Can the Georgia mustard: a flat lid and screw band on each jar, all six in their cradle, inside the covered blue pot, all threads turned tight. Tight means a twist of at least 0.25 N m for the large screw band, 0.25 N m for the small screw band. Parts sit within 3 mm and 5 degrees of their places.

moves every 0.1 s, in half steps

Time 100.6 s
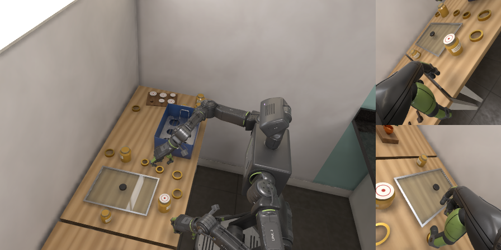C543 R492793488500600500405500470034t515513611i516581612m506543574r490540566l479539559e553755561 L524803404501600500582499442083t514502625i523404626m506404626r490460566l479461560e600752339

R484468598e531488557 L482498551500478502500
R485468593e532488552 L474498549500478502500
R487472583e528484543 L466500561500476500500
R490476570e524486534 L461500576500472500500
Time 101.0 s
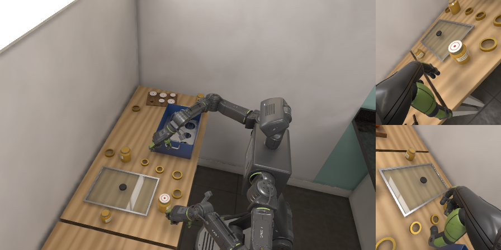C543 R489787507500600500405500470034t515513611i516581612m506543574r490540566l479539559e560752572 L517804416500600500590500457083t514502625i523404626m506404626r490460566l479461560e584748341

R493484553e517494523 L464500592500468500500
R495486536 L475498604500466500500
R500492518 L495500608500464502500
L511498606500464502500e364482609
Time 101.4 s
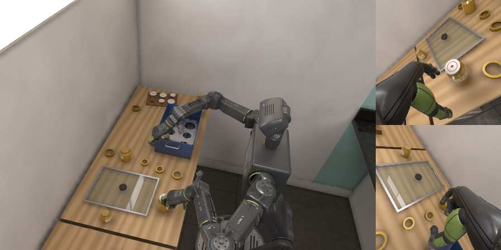C543 R487785513500600500405500470034t515513611i516581612m506543574r490540566l479539559e562751576 L513804438500600500598500481083t514502625i523404626m506404626r490460566l479461560e553743355

L524498591500466502500e387482610
L527498576500470502500
L524500562500476500500
L514502556500478500500
